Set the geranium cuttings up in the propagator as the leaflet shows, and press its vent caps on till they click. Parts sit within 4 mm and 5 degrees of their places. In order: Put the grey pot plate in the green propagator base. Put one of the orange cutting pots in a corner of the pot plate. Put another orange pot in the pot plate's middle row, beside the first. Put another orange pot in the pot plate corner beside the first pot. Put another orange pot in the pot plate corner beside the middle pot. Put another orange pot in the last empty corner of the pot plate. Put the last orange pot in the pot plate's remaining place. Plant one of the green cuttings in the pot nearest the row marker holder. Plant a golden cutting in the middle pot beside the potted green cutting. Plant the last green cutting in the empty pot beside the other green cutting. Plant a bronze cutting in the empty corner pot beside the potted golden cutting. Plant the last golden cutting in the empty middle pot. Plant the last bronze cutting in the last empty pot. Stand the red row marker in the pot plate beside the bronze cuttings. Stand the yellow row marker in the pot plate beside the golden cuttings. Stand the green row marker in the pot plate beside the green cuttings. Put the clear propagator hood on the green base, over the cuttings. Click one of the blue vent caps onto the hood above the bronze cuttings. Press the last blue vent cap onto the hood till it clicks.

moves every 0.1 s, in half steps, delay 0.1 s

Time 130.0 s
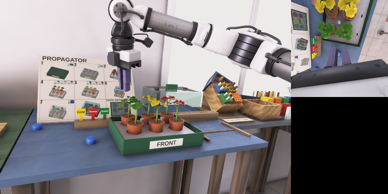C512 R484528407506598521565512425013e570491389

R469566501480534510500
R477578499478534509500
R485576498483530507500
R492562497487522506500
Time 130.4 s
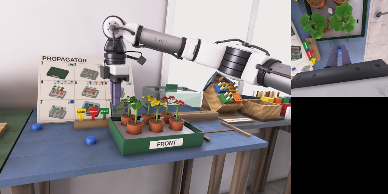C512 R478542407503600505545503411013e565500389

R496538498491514505500
hold
R500504500
hold
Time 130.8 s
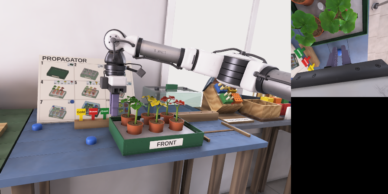C512 R478549407500600499537500407013e565506390

hold
B501501500
B508504500
B519511500
B533519499
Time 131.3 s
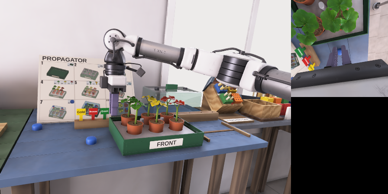C512 R477548408500600500537500407013e565506391

B545525499
B552529499
B554530500
B550528499
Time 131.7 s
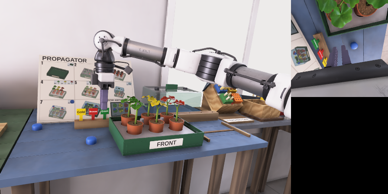C512 R464549425500600500537500407013e554506405

B543524499
B531517499
B517509500
hold
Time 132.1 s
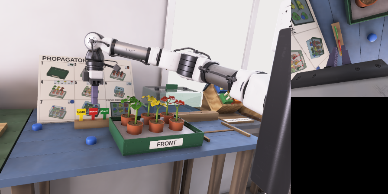C512 R453549440500600499537499407013e541506422

hold
hold
hold
hold
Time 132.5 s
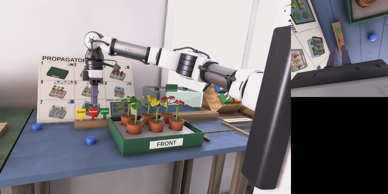C512 R453549439500600500537500407013e541506422

hold
hold
R499510499
R499520496
R499530493
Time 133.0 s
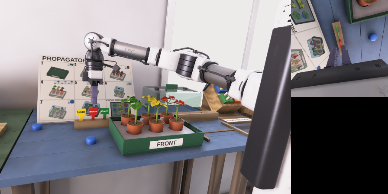C512 R453550439500600500537500407013e541506423

R499534493
R499532496
R499526499500500500487
R500516500
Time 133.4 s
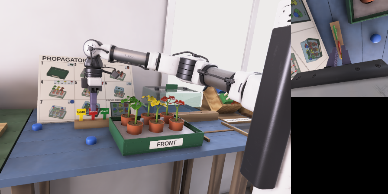C512 R453556438500600500537500407013e541509423

hold
hold
R500500500
hold
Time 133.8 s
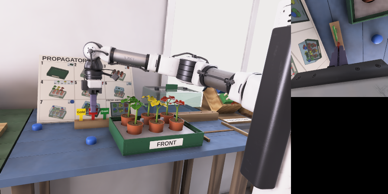C512 R453558438500600500537500407002e541510423

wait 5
R501500499
hold
hold
R500500497
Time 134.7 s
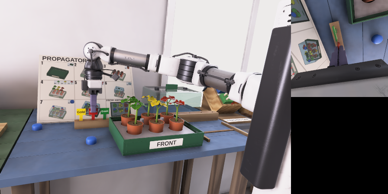C512 R453558438500600500537500407002e541510424

hold
hold
R501486499
R500470500
